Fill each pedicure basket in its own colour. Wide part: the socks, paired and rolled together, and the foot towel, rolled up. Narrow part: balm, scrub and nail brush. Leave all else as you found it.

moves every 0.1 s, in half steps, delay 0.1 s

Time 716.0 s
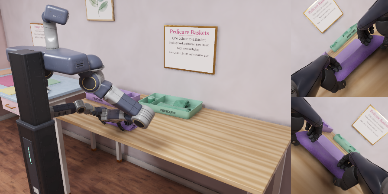C519 R461681639522592532542462582034t515522624i521572625m504571625r488572621l472574609e493625546 L430681664527592528431539439035t514478625i521428625m504428626r488428621l472426609e328649600

R500500500
hold
L498500501502500499500
Rt500499500
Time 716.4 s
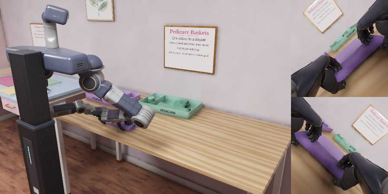C519 R462681639521592532542462582034t515522624i521572625m504571625r488572621l472574609e493625546 L430681664527592528431539439035t515478624i521428625m504428626r488428621l472426609e328649600

hold
Lt500501501
L499502498
R500502500
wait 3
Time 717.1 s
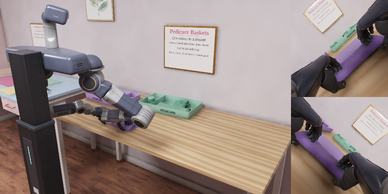C519 R462681639521592532542462582034t515522624i521572625m504571625r488572621l472574609e493625546 L430681664527592529431539439034t515477624i521428625m504428626r488428621l472426609e328649600

Rt500504500i500495500m500495500r500495500l501495500 L499502503t501496500i500505500m500506500r500505500l501506500
R501502502 L501502502
R501502504t500504500i500495500m500495500 L501504504t500495500i500505500m500506500
R501500504t500504500i500495500m500495500r500495500l500495500 L501502504t500496500i500505500m500506500r500505500l500505500
R501500502i500495500m500495500l500495500 Lt500497500i500505500m500506499l500504500
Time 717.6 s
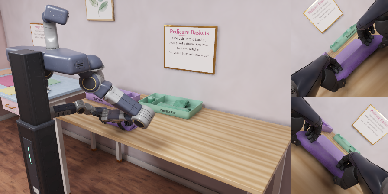C519 R462681640521592532542462582025t515526624i521567625m504566625r488567621l473570609e493625547 L430681665527592529431539439024t515473624i521433625m504434626r488432621l473432609e328650600

R501500502t500504500i500495500m500495500r500495500l500495500 L501500502t500496500i500505500m500506499r500505500l500505500
R501500502503500501500t500504500i500494500m500495500r500495500l500494500 L501500502t500496500i500506500m500506499r500505500l500505500
R501502502t500504500i500494500m500495500r500495500l500494500 L501500504t500496500i500506500m500505500r500505500l500505500
R503502501500500500500t500504500i500494500m500494500r500495500l500494500 Lt500495500i500506500m500505500r500505500l500505500
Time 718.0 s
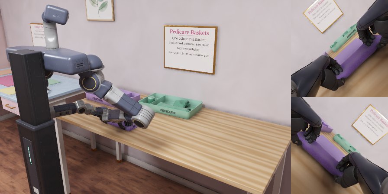C519 R463681641521592533542461582016t515530624i521561626m504561626r488561622l473563610e493625547 L431681665527592529431539439016t516470625i521438626m504440625r488438622l473438609e328650601

Rt500505500i500493499m500494499r500495500l500494500 L499502503498500501500t499495500i500507500m500505500r500505500l500505500
R503502501t500505500i500492499m500493499r500495500l500494500 L499504504t499494499i500508499m500506499r500505500l500505500
R503502503t500506499i500492499m500493499r500495500l500494500 L501504504t499493499i500509499m500506499r500505500l500505500
Ri500493499r500494500l500494500 Lt500496499i500509498m500506499r500506500l500505500
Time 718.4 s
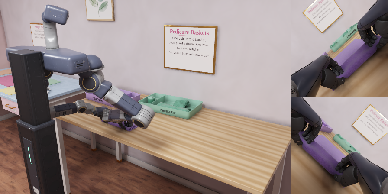C519 R463681641521592533542461582010t516531625i521556626m504556626r488556622l472555610e493625547 L431681666527592528431539439010t515468625i521444627m504444626r487444622l472444609e329650601

Rt499503499i500493498m500493499r500494500l500495500 Li500509498m500507499r500506500l500505500
Ri500493498m500493499r500494499 Li499504499r500506499l500505500
Ri499498499m500495499r500494499 Lm501507499r500506499
Rt500513497i499495498m500496497 Lt500489497i499506498m501503498
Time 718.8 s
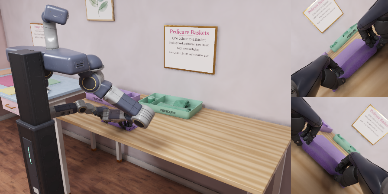C519 R463681642521592533542461582007t516530625i522551626m504553627r487551622l472550610e493625547 L432681666527592528431539439008t516470626i522448626m503447626r487449622l472450609e329650602

Rt501522493i498490496m501494496 Lt501480494i499511496m501505497
Rt502528490i498486495m501492495 Lt502472490i498515494m501507495
Lt502472490i498516494m500508496
Ri499486494
